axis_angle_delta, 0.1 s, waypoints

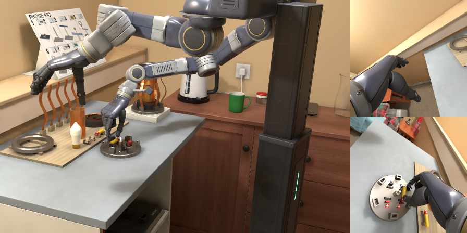R 473 133 58, 0 1 -100, 9 100 1, 12, tips 15 35 124, 18 78 127, 6 45 65, -10 42 58, -21 41 52. L 312 517 322, 17 9 -98, -86 -47 -20, 96, tips 15 12 123, 21 -106 124, 4 -106 125, -13 -107 122, -28 -104 102. Base. Camera -532 1236 637, 53 -79 -32, -82 -57 4

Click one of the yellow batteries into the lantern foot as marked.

right position: 0.1 -0.1 0.1; rotation: 0.31 -0.02 0.95 7.7; gripper: 1.2; thumb: 0.0 0.0 0.0; index: 0.0 0.0 0.0; middle: 0.0 0.0 0.0; ring: 0.0 0.0 -0.1; little: 0.0 0.0 0.0
left position: 0.0 0.0 0.0; rotation: -0.79 0.00 -0.61 0.3
base: 0.0 0.0 0.0
